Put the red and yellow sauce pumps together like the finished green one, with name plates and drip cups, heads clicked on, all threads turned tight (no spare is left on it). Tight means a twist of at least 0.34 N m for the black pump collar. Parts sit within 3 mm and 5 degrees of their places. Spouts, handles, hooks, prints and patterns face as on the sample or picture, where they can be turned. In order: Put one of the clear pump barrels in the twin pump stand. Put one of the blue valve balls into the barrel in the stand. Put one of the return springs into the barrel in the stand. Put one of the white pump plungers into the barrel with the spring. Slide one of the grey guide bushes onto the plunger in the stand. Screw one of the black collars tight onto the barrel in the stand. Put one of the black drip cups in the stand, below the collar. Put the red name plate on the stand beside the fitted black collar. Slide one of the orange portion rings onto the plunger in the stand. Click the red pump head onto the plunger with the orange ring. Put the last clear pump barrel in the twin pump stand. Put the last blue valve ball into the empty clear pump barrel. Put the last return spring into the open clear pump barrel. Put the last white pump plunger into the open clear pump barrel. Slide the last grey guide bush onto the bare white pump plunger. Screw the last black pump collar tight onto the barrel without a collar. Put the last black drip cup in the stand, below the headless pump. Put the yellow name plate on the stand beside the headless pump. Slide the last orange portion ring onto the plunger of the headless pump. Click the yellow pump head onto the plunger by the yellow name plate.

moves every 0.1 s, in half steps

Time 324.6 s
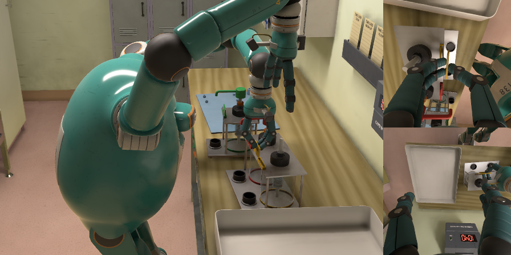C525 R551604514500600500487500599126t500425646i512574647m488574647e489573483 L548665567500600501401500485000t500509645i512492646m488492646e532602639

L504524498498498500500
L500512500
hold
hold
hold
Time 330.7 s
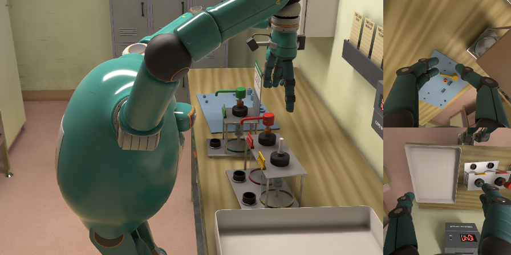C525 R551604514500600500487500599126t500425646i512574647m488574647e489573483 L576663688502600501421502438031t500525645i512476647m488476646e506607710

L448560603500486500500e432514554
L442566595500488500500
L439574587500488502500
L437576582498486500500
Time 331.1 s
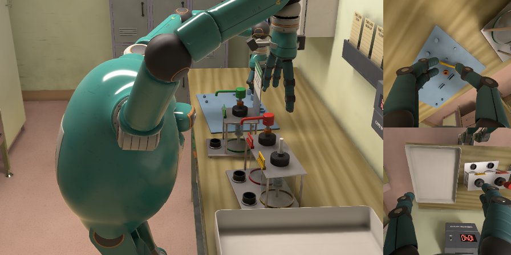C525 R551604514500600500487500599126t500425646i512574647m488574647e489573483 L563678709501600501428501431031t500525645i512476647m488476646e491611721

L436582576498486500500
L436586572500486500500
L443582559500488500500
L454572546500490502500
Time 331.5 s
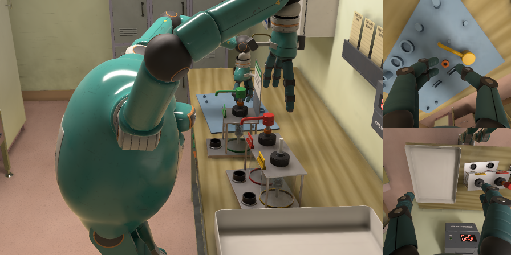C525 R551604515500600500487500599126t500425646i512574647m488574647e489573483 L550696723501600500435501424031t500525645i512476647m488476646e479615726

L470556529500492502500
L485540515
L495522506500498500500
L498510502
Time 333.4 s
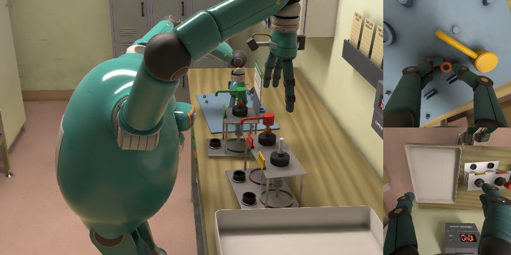C525 R551604514500600500487500599126t500425646i512574647m488574647e489572483 L547710726500600499441500419017t500517646i512485647m488483647e479619727

Lt500495498i500503498m500504498
Lt500494498i500505498m500505498
L500496500
L500478500m500504499
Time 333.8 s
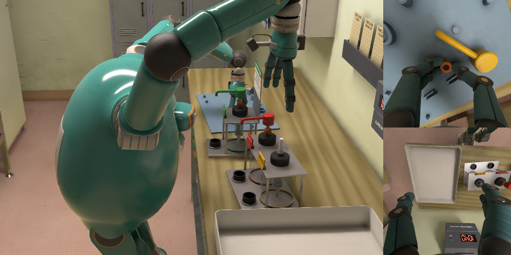C525 R551604514500600500487500599126t500425646i512574647m488574647e489572483 L546710726500600499441500419016t500517645i512485646m488483646e479619727

L498456498
L493428487500496500500
L486404473500492500500
L480392455500490500500
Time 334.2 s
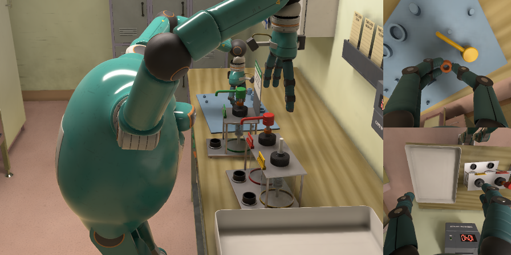C525 R551604515500600500487500599126t500425646i512574647m488574647e489572483 L545696723501600500444500417016t500517645i512485646m488483646e474614727

L475390440500490500500
L472394430500490502500
L471398422500490502500
L473402416498490502500
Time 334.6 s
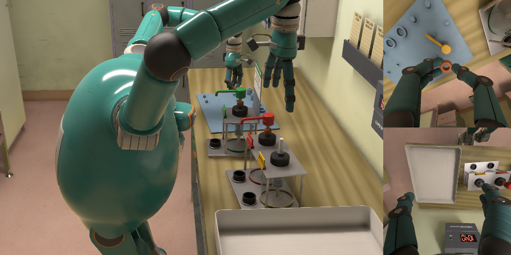C525 R551604514500600500487500599126t500425646i512574647m488574647e489572483 L540672708501600500450501413016t500517645i512485646m488483646e467608727

L474408410498490502500
L478418400498490502500
L481426393498492500500e533474483
L487436387500490500500
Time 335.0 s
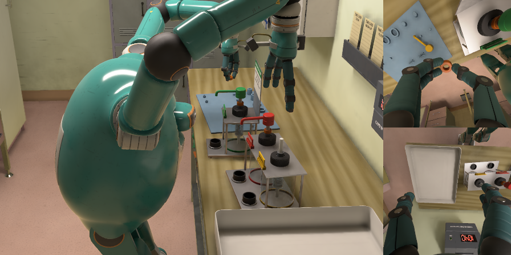C525 R551604515500600500487500599126t500425646i512574647m488574647e489572483 L535654687501600500457500410016t500517645i512485646m488483646e470603725

L490446380500490502500
L496458376498490502500
L502464373498490500500e584466453
L505470371498490500500e587462441
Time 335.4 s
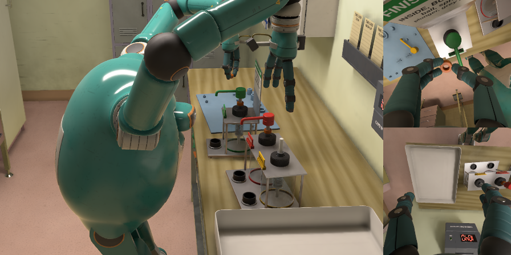C525 R551604515500600500487500599126t500425646i512574647m488574647e489572483 L534644660501600500463501407016t500517645i512485646m488483646e487596717

L509476371498490502500e591466430
L515478370498490502500e590468418
L519482372498490500500e581466409
L525484371498490498500e574468398
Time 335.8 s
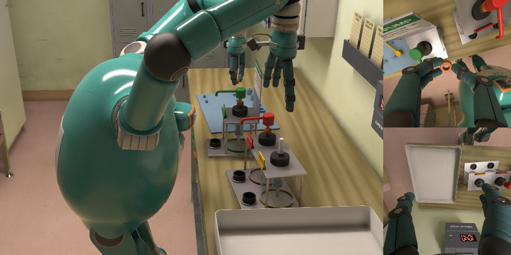C525 R551604515500600500487500599126t500425646i512574647m488574647e489572483 L537639632500600500470500404016t500517645i512485646m488483646e506588699

L530490373498490500500e568478396
L534490373498490500500e559482389
L540500374498490500500e553490383
L548506378500490500500e544498380
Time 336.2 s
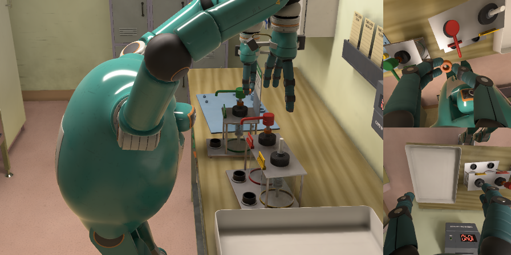C525 R551604514500600500487500599126t500425646i512574647m488574647e489573483 L545637605500600500478500402016t500517645i512485646m488483646e520585675

L554514381500490500500e538508376
L559524387498490498500
L564534394498490498500
L561544411498492498500
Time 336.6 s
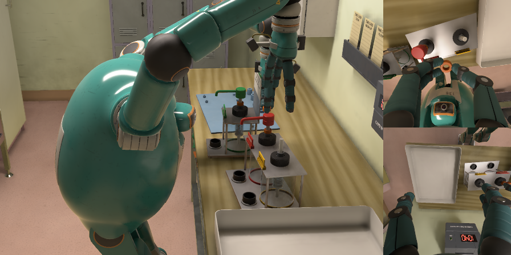C525 R551604514500600500487500599126t500425646i512574647m488574647e489573483 L556641582500600500485500401016t500517645i512485646m488483646e527589648

L552550429500492498500
L535546459
L516536481498498498500
L508522495498498498500
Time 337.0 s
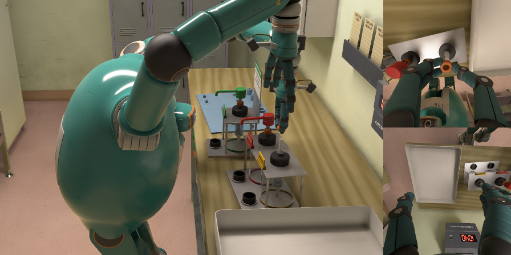C525 R551604514500600500487500599126t500425646i512574647m488574647e489573483 L565651569500600500490500401016t500517645i512485646m488483646e529596635

L504510500
hold
hold
hold
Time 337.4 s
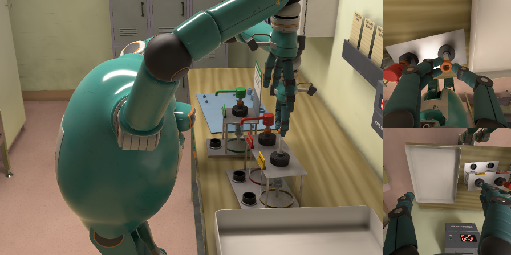C525 R551604514500600500487500599126t500425646i512574647m488574647e489573483 L565652569501600500490500400016t500517645i512485646m488483646e529597634

hold
L500500500
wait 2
L500510500
L500520498
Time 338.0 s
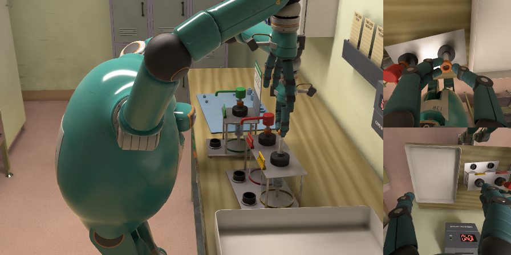C525 R551604514500600500487500599126t500425646i512574647m488574647e489573483 L565654569501600500490500400016t500517645i512485646m488483646e529597635

L500522498t500494498i500503500
L500516500
L500514500
L500512500
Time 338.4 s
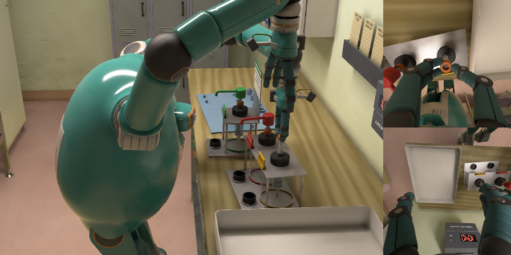C525 R551604514500600500487500599126t500425646i512574647m488574647e489573483 L565658569501600500490500400016t500516645i512485647m488483646e530599635

hold
L500502500
hold
hold
L500516500
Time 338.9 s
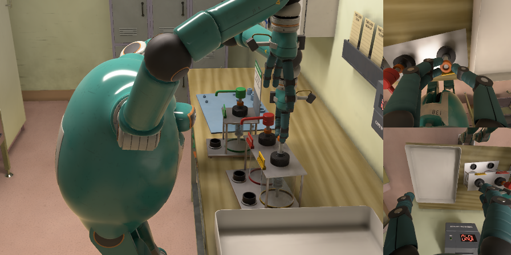C525 R551604514500600500487500599126t500425646i512574647m488574647e489573483 L565658569501600500490500400015t500516645i512485647m488483646e530599635

L500530500i500504498
L500536500
L500534500
L500526500
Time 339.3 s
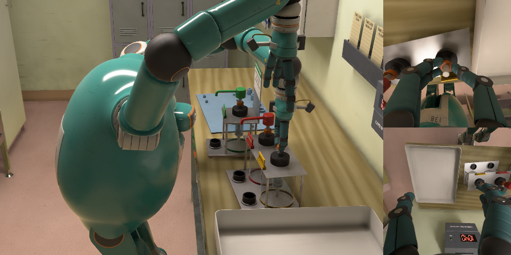C525 R551604514500600500487500599126t500425646i512574647m488574647e489573483 L565666569500600500490500401015t500516645i512485647m488483646e532602635

L500518500
L500510500
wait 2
Lt500497499i500502500m500502500
Lt500499500i500501500m500501500
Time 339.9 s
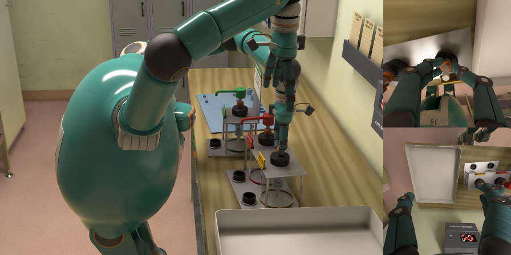C525 R551604514500600500487500599126t500425646i512574647m488574647e489573483 L565668569501600500490500401016t500516645i512485647m488483646e532604636

Lt500502500i500498500m500498500
Lt500503500i500497500m500497500
Lt500504500i500496500m500496500
Lt500505500i500494500m500495500
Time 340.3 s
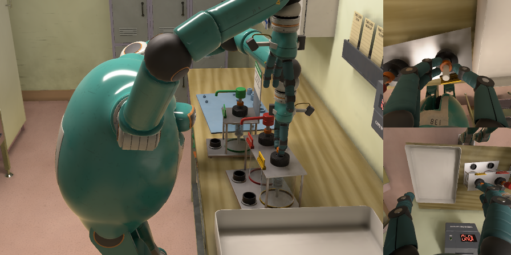C525 R551604514500600500487500599126t500425646i512574647m488574647e489573483 L565668569501600500490500401020t500519645i512483647m488481647e532604636

Lm500497500
Lt500503500
hold
hold
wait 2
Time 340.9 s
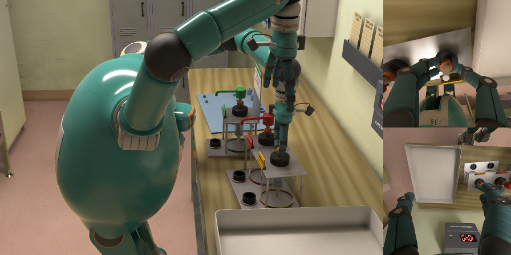C525 R551604514500600500487500599126t500425646i512574647m488574647e489573483 L565668569501600500490500401029t500524646i512477647m488477647e532604636

L500480500
L500458500
L498440502
L493434507t500504500i500496500m500496500
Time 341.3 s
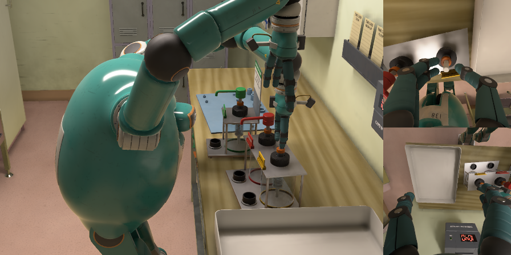C525 R551604514500600500487500599126t500425646i512574647m488574647e489573483 L565662569501600500490500400029t500524646i512477647m488477647e531600635

L480436526500496500500t500507500i500493500m500493500
L462442551500494500500e487450559
L448446579500494502500e481446590
L438448593500492502500t500502500
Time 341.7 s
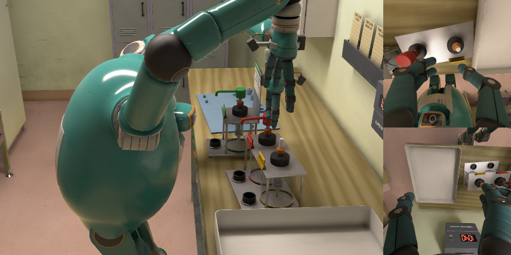C525 R551604514500600500487500599126t500425646i512574647m488574647e489573483 L558647579501600499493499400042t500530646i512471647m488471647e528590648

L436460606500492502500
L441468611502492500500
L447478617502492502500
L452486620500492502500
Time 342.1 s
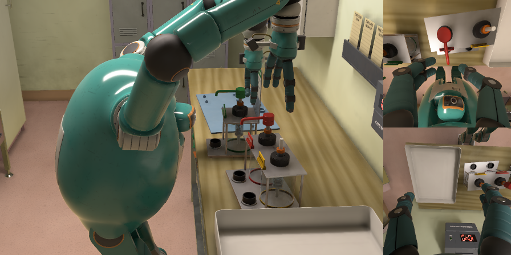C525 R551604514500600500487500599126t500425646i512574647m488574647e489573483 L545639602501600500500500400043t500531646i512470647m488470647e520584673

L458496624500492502500e443504615
L464502625502492502500e433506610
L470508627502492502500e430516600
L475512629502492502500e424528601
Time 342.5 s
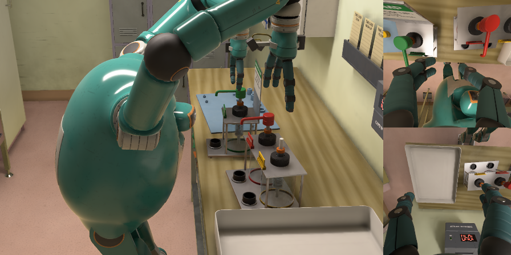C525 R551604514500600500487500599126t500425646i512574647m488574647e489572483 L537639630501600500506499400043t500531646i512470647m488470647e506586698

L481514628500492500500e417532591
L484520626500492502500e414534581
L490524625502492500500e413534567
L496532625502492500500e418538557
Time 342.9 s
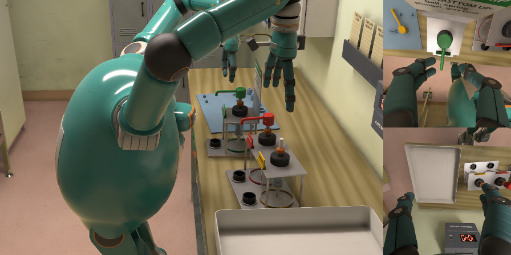C525 R551604515500600500487500599126t500425646i512574647m488574647e489573483 L533643657500600499512499401043t500531646i512470647m488470647e487593716

L502544620502490500500e427538544
L508554616502490500500e435532534
L513570607502492500500
L518578599500492500500
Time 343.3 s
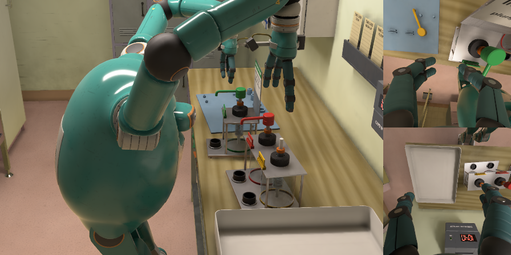C525 R551604514500600500487500599126t500425646i512574647m488574647e489573483 L534655682500600500518500402043t500531646i512470647m488470647e472601724

L522588591500492500500
L523596582502492500500
L524602574502492500500
L526604566502492498500
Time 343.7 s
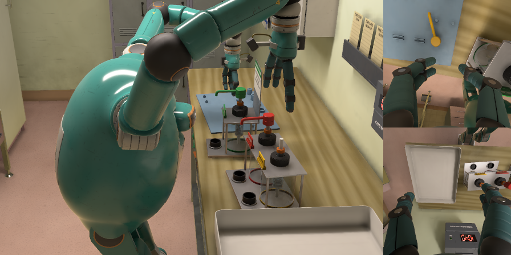C525 R551604514500600500487500599126t500425646i512574647m488574647e489573483 L538676701499600500525500403043t500531646i512470647m488470647e469607726

L522598552502494498500
L517584537500494498500e522516500
L510562521
L505540510500496500500
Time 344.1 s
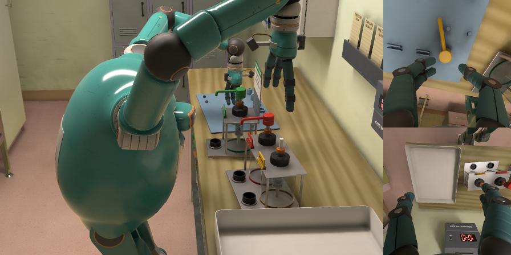C525 R551604515500600500487500599126t500425646i512574647m488574647e489572483 L542694710500600500528500404043t500531646i512470647m488470647e473611727

L502524504
L502510502
hold
hold
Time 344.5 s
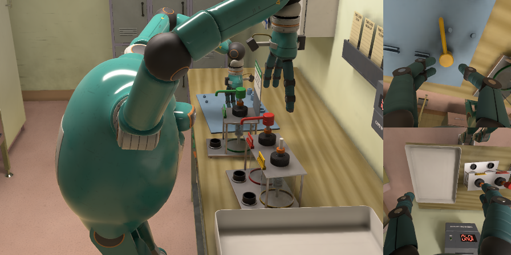C525 R551604514500600500487500599126t500425646i512574647m488574647e489572483 L542698710499600500530500405043t500531646i512470647m488470647e475612727

hold
L500500500
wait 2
L500516500502502498500
L500534500
L500544500
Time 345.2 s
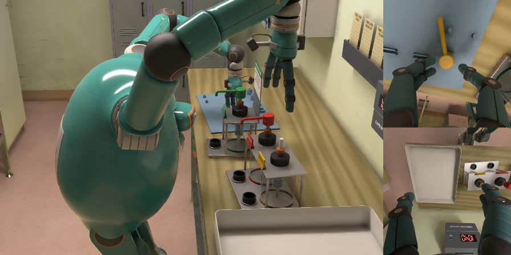C525 R551604514500600500487500599126t500425646i512574647m488574647e489572483 L542701710500600500529500404043t500531646i512470647m488470647e475613727

L502546502t500495500i500505500m500505500
L500538500i500506500
L500524500t500495500m500505500
L500510500t500495500i500506500m500505500
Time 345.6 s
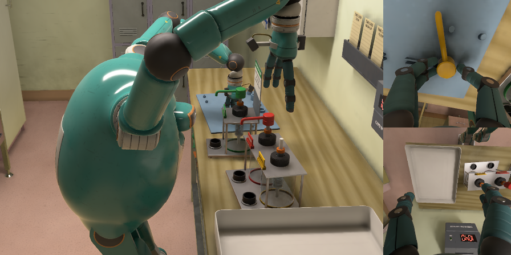C525 R551604515500600500487500599126t500425646i512574647m488574647e489572483 L542709711500600500529500404034t500527646i512475647m488475647e478616727

Lt500495500i500506500m500505500
Lt500495500i500506500m500505500
L500500500t500499500i500501500m500506500
Lt500488496i500509497m500509497
